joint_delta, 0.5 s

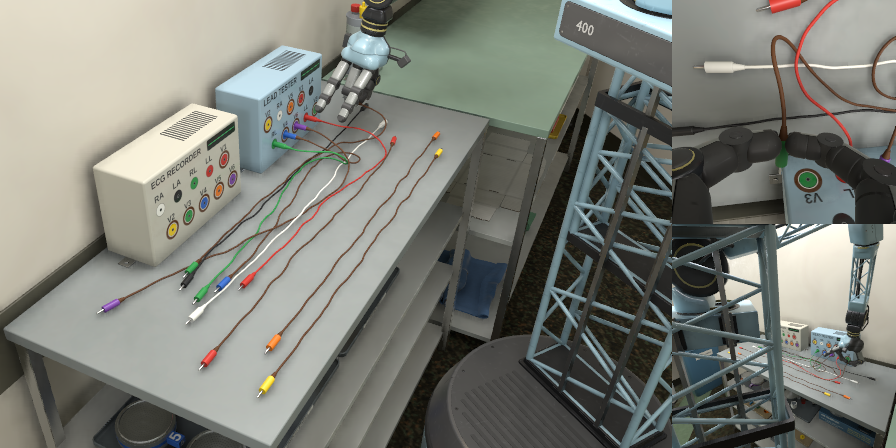R joints 90 62 17 104 -32 12 -82, 241 -614 74, 15 -5 -99, 86 50 11, 2, tips 0 -14 157, 30 126 155, 0 11 160, -30 126 156. Torso joints 756. Base. Camera 1052 678 790, -42 -70 -57, -87 49 4

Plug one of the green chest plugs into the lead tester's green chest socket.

R478540520459465522454498t500521485i500500500m500465473r500501500 B500500500
